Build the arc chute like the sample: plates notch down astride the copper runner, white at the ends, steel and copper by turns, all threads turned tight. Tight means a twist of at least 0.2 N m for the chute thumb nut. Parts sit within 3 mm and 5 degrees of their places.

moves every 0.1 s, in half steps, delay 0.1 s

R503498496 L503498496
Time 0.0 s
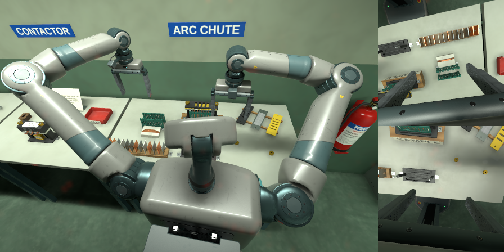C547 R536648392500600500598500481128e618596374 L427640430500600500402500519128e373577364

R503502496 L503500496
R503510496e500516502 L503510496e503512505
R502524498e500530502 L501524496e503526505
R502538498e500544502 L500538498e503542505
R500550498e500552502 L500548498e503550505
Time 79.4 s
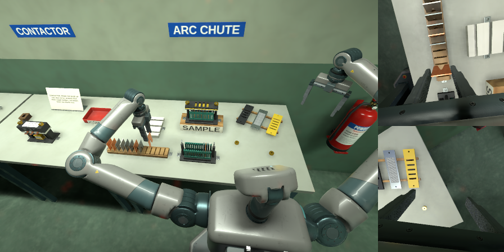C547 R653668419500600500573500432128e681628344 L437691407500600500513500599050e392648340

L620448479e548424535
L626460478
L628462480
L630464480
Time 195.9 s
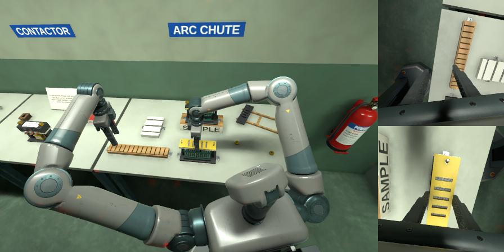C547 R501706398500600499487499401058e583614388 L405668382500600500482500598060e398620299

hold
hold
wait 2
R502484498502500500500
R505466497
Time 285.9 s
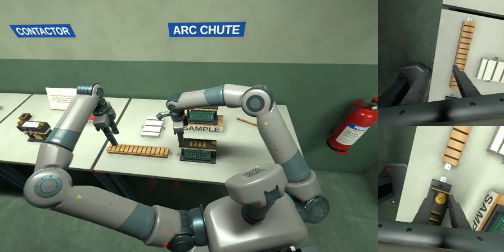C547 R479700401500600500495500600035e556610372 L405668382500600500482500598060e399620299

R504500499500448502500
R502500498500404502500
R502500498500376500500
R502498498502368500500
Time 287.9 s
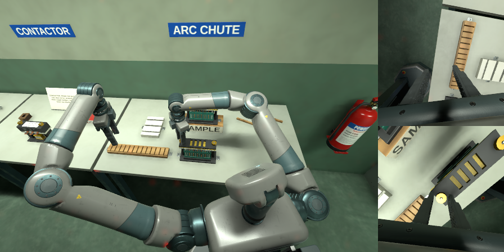C547 R479700401500600500566500425035e564641400 L405668382500600500482500598060e398620299

R502498498500364500500
R502500498500364500500
R502498498500364498500
R502500498500364500500
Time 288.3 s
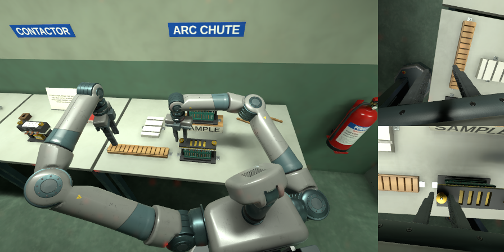C547 R479700401500600500600500499035e563647402 L405668382500600500482500598060e398620299

R503498496500364500500
R503500496500372500500e493516503
R502498498502408500500
R502498498502448500481
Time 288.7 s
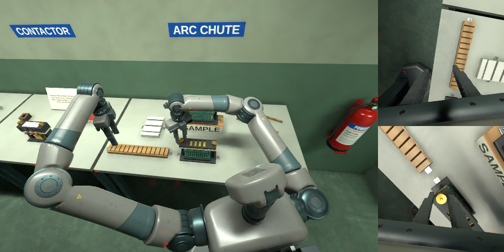C547 R479700401500600500573500568035e563650403 L405668382500600500482500598060e398620299

Re496494497
R503498496500494500500
hold
R503498496500510500500
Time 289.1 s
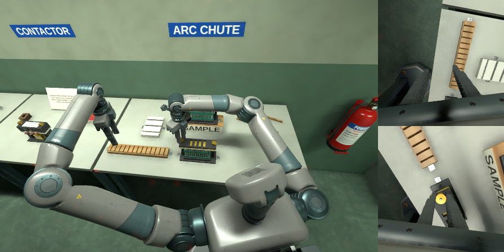C547 R479700401500600500567500574024e563649403 L405668382500600500482500598060e398620299

R503498496500550500490
R503498496500594500500
R501498496500622500500
R501498496500632500500
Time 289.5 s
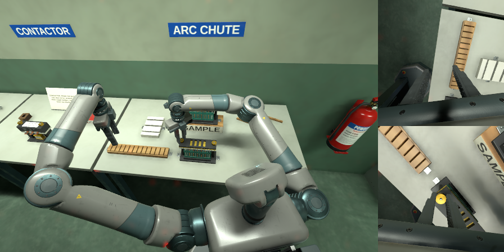C547 R479700401500600500592500538024e563646402 L405668382500600500482500598060e398620299

R501498496500634500500
R501498496500634502500e500472488
R501498496500634502500
R501498496500634502500
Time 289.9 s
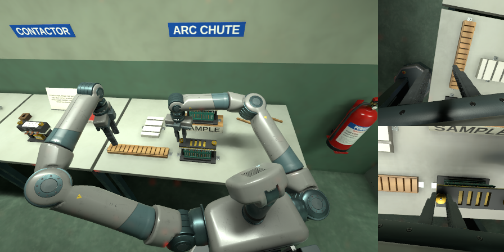C547 R479700401500600500591500459024e564641400 L405668382500600500482500598060e398620299

R499498496500636502500e498466484
R499496496500636502500
R498496498500636502500
R498496498500634502500
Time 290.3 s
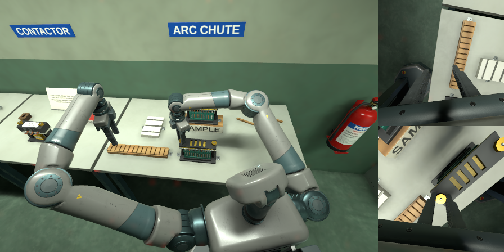C547 R480700401500600500532500405024e564635397 L405668382500600500482500598060e398620299

R498496498502634500500
R498496498502634500500e492462473
R498496498502636500500
R498496500502636502500
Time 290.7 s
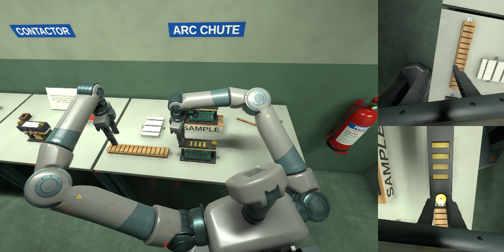C547 R479700401501600499453500412024e564629393 L405668382500600500482500598060e398620299

R498496500502634502500
R498496500502630500500e487460464
R498496500502610500500
R500496500502590500500
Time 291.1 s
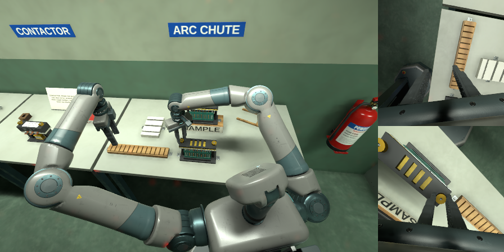C547 R479700401500600499405500470024e563622387 L405668382500600500482500598060e398620299

R500496500502576500500
R500496500502570500500
R500496500502570500500
R500496500502564500500
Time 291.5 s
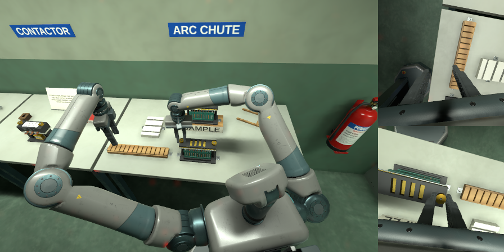C547 R479700401500600500401500513024e562618384 L405668382500600500482500598060e398620299

R500496500502546500500
hold
hold
hold
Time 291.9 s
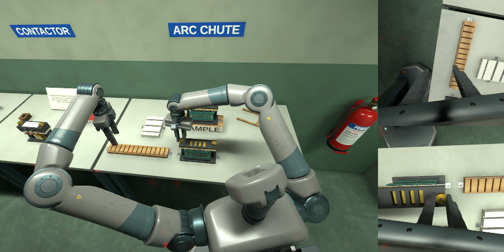C547 R479700401500600500405500531024e561617382 L405668382500600500482500598060e398620299

R500496500500504502516
hold
hold
hold
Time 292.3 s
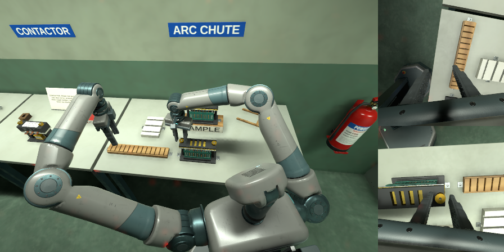C547 R479700401500600500405500533040e561617382 L405668382500600500482500598060e398620299

hold
R504488499
R502472498
R508446497
R517420496
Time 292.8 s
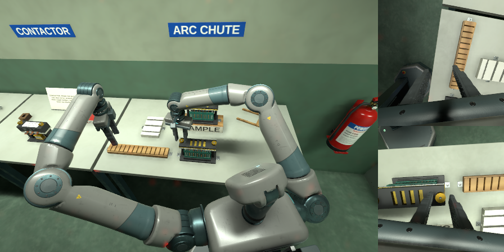C547 R479697401500600500406500533040e562615381 L405668382500600500482500598060e398620299

R537404493
R560402492
R581414487e570454480
R595430487e581456483
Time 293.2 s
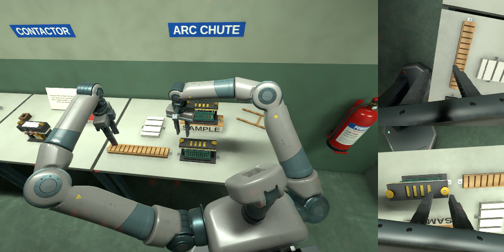C547 R486682400499600500406499533040e571608378 L405668382500600500482500598060e398620299

R591446487
R580458489
R562470491
R543480494
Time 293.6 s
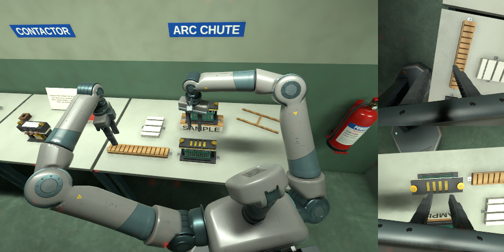C547 R501672399499600500406499533040e585602375 L405668382500600500482500598060e398620299

R525486495
R513494496
R507496497
hold
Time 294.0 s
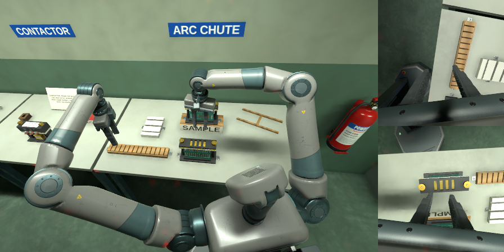C547 R505670398499600500406500533040e588601375 L405668382500600500482500598060e398620299

hold
hold
hold
R502500498
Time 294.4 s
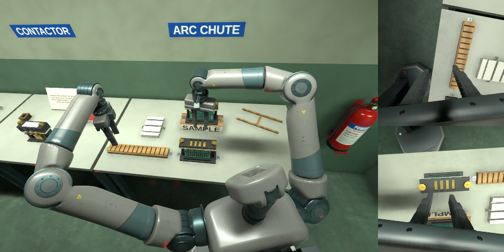C547 R505670398500600500406500533040e588601375 L405668382500600500482500598060e398620299

hold
hold
hold
hold
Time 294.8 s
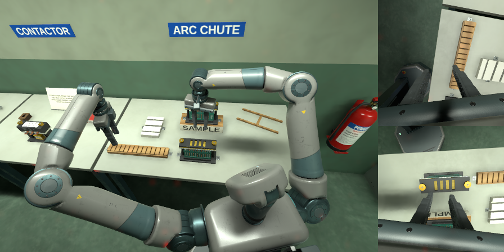C547 R505670398500600500406500533040e588601375 L405668382500600500482500598060e398620299

done
